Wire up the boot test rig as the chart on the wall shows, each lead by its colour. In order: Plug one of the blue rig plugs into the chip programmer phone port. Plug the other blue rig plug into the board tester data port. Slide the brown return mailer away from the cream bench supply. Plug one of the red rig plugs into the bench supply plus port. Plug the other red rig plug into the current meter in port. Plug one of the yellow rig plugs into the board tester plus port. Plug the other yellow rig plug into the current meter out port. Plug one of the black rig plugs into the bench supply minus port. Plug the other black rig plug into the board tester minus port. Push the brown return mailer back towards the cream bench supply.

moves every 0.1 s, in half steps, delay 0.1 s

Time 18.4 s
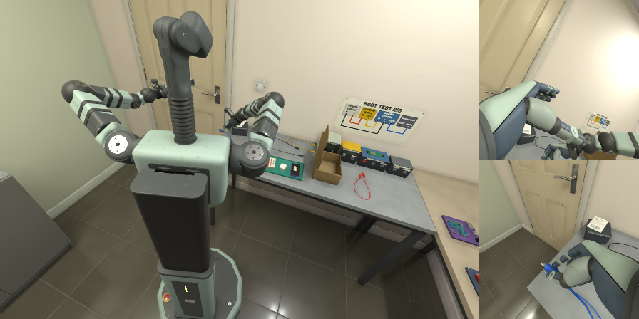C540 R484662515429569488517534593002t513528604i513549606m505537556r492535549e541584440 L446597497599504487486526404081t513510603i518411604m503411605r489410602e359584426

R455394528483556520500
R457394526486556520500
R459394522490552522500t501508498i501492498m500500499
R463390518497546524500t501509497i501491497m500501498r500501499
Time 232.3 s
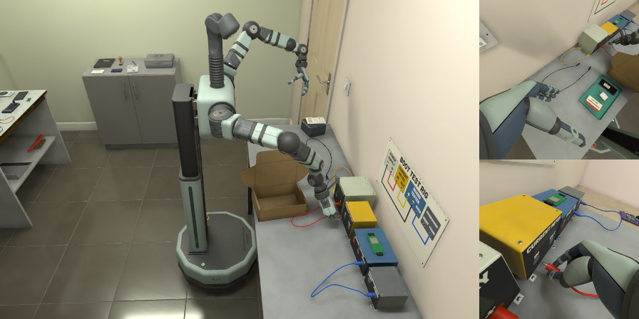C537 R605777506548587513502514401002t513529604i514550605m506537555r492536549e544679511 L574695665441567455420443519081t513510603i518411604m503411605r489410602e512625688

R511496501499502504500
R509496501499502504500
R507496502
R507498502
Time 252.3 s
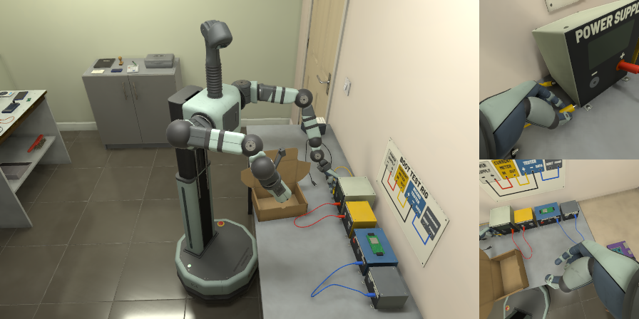C537 R532693458497566575565558451013t512522604i512559605m505536562r492534556e453638464 L617784558495586450400498506003t513473605i513452606m505463554r492466549e574683612

L497464518501500502500
L501440518499500504500t501493498i501507498r499499500
L503422516497498511500t502494499i501505498m500501502r500499501
L507404510494498523500r500500502
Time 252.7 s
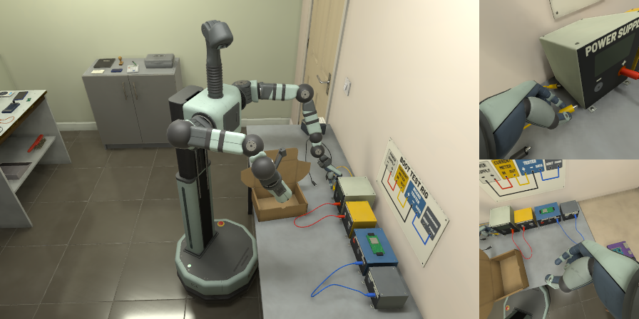C537 R532693459497566575565558451013t512522604i512559605m505536562r492534556e453638464 L617776561493586450400496506003t512473605i513452606m505462554r491465548e574672617

L511388503493496531500m500501503
L514376498490494536500
L513370496489492541500
L514368498489492541500
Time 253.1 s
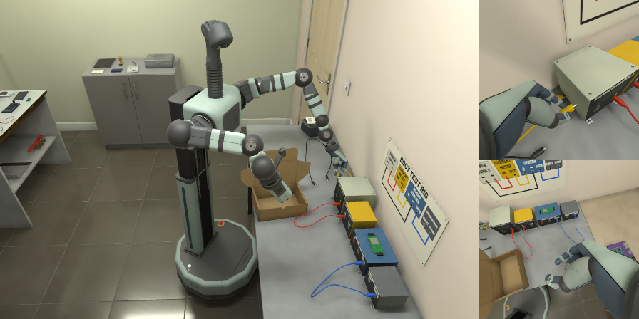C537 R532693459497566575565558451013t512522604i512559605m505536562r492534556e453638464 L619752561476579444404473503003t513473605i513451606m506463557r492465550e570655624

L511368497489492541500
L511370497489492541500
L511368497489490541500
L510370497488490537500
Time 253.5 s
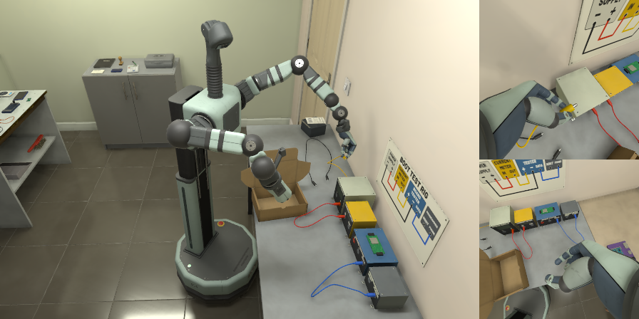C537 R532693459497566575565558451013t512522604i512559605m505536562r492534556e453638464 L621724560459565436415447500002t513472605i513451606m506463557r492465550e566646628

L508368498486490529500
L504368501482490516500
L504370505476490503500
L500378508474492496500
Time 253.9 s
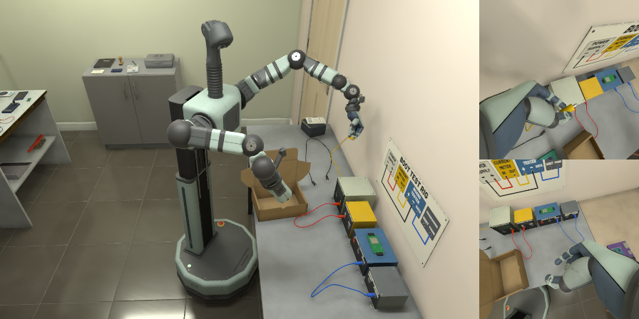C537 R532693458497566575565558451013t512522604i512559605m505536562r492534556e453638464 L623697559454549426426433501002t513472605i513451606m506463557r492465550e562640633

L500388508474492491500
L499406504478494490500
L497424505481496491500
L495432504482498495500
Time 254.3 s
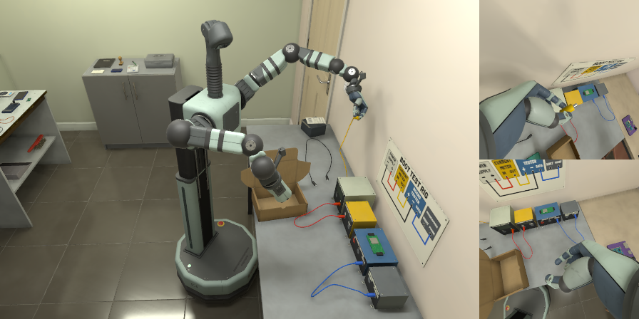C537 R532693459497566575565558451013t512522604i512559605m505536562r492534556e453638464 L623675560461538416422438509002t513472605i513451606m506463557r492465550e557637640

L493428504482498495500
L492414507477500494500
L490396509471500494500
L490384509467500493500
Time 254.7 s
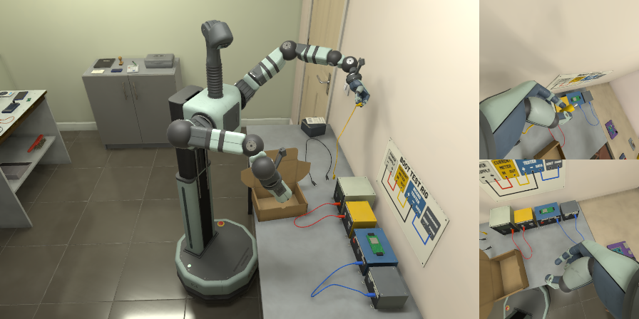C537 R532693459497566575565558451013t512522604i512559605m505536562r492534556e453638464 L622658561463526411419443517002t513472605i513451606m506463557r492465550e555636646

L490376509465500494500
L490390507470500497500
L492410507475500499500
L493440504481502500500
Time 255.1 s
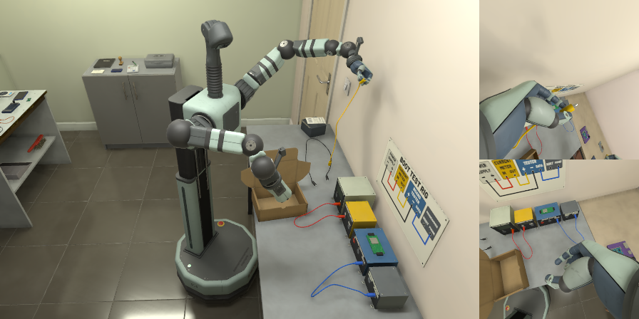C537 R532693459497566575565558451013t512522604i512559605m505536562r492534556e453638464 L621633562463507407418451529002t513472605i513451606m506463557r492465550e554637649

L495466504489500499500t501493498i501507498r500500501
L496484501496500499500t501494498i501506499
L496492501
hold
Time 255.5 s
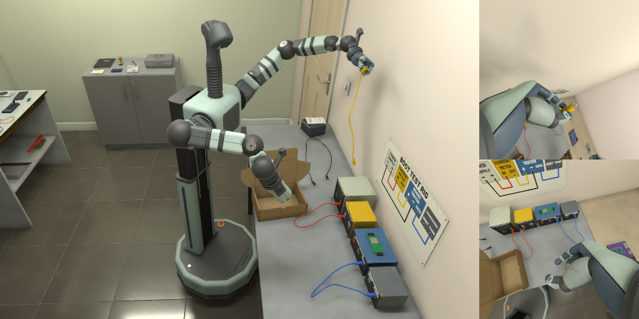C537 R532693459497566575565558451013t512522604i512559605m505536562r492534556e453638464 L620627563463501407418453533002t513472605i513451606m506463557r492465551e554637649

hold
hold
hold
L496500501
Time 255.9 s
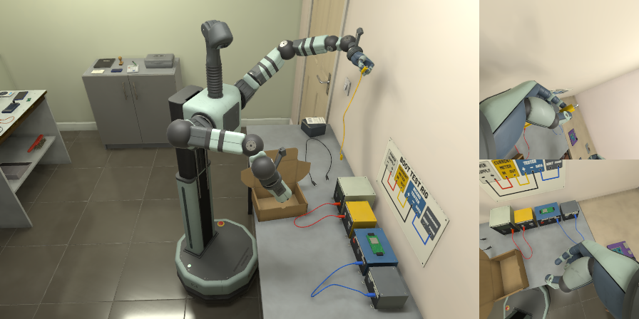C537 R532693459497566575565558451013t512522604i512559605m505536562r492534556e453638464 L620627563463501407418453533002t513472605i514451606m506463557r492465551e554638649

hold
L496500501
hold
hold
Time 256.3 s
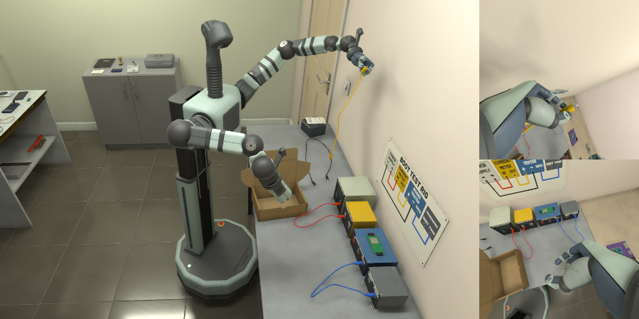C537 R532693459497566575565558451013t512522604i512559605m505536562r492534556e453638464 L620627563463501407418453533002t513472605i514451606m506463557r492465551e554638649

hold
hold
hold
hold
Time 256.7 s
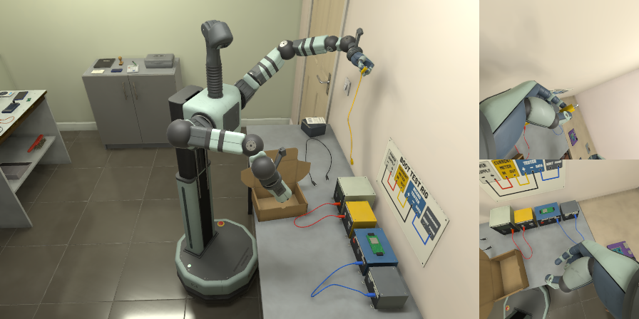C537 R532693459497566575565558451013t512522604i512559605m505536562r492534556e453638464 L620627563463501407418453533002t513472605i514451606m506463557r492465551e554638649

hold
hold
hold
hold
